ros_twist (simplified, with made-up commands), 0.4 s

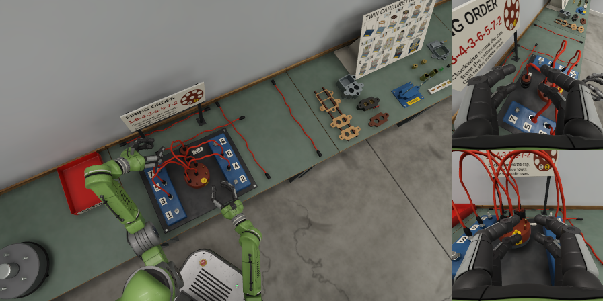R 484 234 186, 44 88 -17, 90 -44 0, 23, tips 19 -19 147, 18 19 147, -18 19 147, -18 -19 147. L 452 508 340, 81 -14 -58, -11 -99 8, 40, tips 19 28 146, 18 -28 146, -18 -28 147, -18 28 147. Base. Camera 289 109 1354, 29 15 -95, 54 -84 3

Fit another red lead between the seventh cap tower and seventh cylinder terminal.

right_twist: {linear: {x: 0.000, y: 0.000, z: 0.000}, angular: {x: 0.00, y: 0.00, z: 0.00}}
right_gripper: {position: 0.022}
right_thumb: {thumb_x: 0.000, thumb_y: 0.000, thumb_z: 0.000}
right_index: {index_x: 0.000, index_y: 0.000, index_z: 0.000}
right_middle: {middle_x: 0.000, middle_y: 0.000, middle_z: 0.000}
right_ring: {ring_x: 0.000, ring_y: 0.000, ring_z: 0.000}
left_twist: {linear: {x: -0.031, y: 0.180, z: -0.161}, angular: {x: 0.05, y: 0.11, z: 0.32}}
left_gripper: {position: 0.041}
left_thumb: {thumb_x: 0.000, thumb_y: 0.000, thumb_z: 0.000}
left_index: {index_x: 0.000, index_y: 0.000, index_z: 0.000}
left_middle: {middle_x: 0.000, middle_y: 0.000, middle_z: 0.000}
left_ring: {ring_x: 0.000, ring_y: 0.000, ring_z: 0.000}
cmd_vel: {linear: {x: 0.000, y: 0.000}, angular: {z: 0.000}}
